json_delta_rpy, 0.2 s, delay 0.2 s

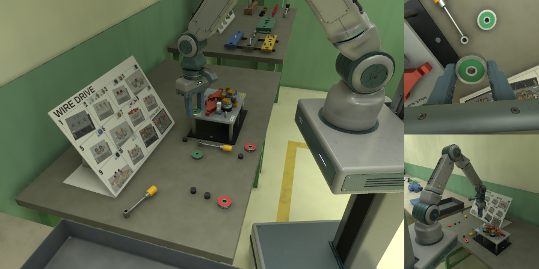R 508 -122 153, -1 0 -100, 72 69 0, 39. Base. Camera 512 746 677, -3 -81 -58, -100 4 -1

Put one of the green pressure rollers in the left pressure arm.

{"arm": {"position": {"x": -26.6, "y": -40.9, "z": 3.8}, "rotation": {"roll": 0.1, "pitch": 0.2, "yaw": 8.7}, "grip": 0.26}}
